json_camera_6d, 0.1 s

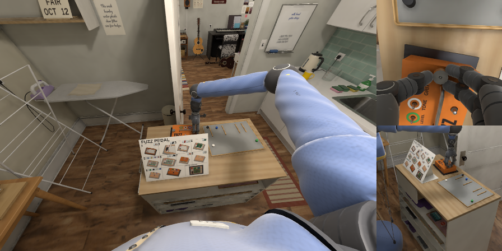R 53 31 1048, 0 69 73, 13 72 -68, 18, tips 0 -22 175, 15 20 177, -15 17 177. Base. Camera 866, 0 -68 -73
{"arm": {"position": [0.053, 0.031, 1.048], "rotation": [0.992, -0.093, 0.086, 0.127, 0.722, -0.680], "gripper": 0.018, "thumb": [0.000, -0.022, 0.175], "index": [0.015, 0.020, 0.177], "middle": [-0.015, 0.017, 0.177]}, "base": [0.000, 0.000, 0.000]}

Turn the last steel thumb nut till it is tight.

{"arm": {"position": [0.052, 0.032, 1.049], "rotation": [0.860, -0.372, 0.350, 0.511, 0.625, -0.590], "gripper": 0.020, "thumb": [0.000, -0.023, 0.175], "index": [0.015, 0.021, 0.177], "middle": [-0.015, 0.018, 0.177]}, "base": [0.000, 0.000, 0.000]}
